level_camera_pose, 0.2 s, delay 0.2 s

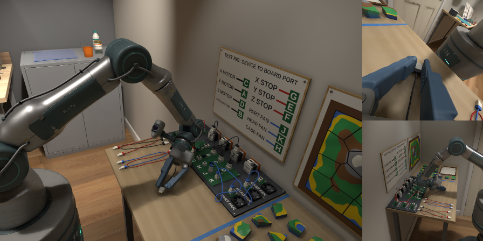R -42 595 605, -42 47 -77, -90 -14 41, 15. Base. Camera 628, 2 49 87, 100 -5 0
R490649401458547423410486541015 B500500500

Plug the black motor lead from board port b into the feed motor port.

R499638404462574445413491549000
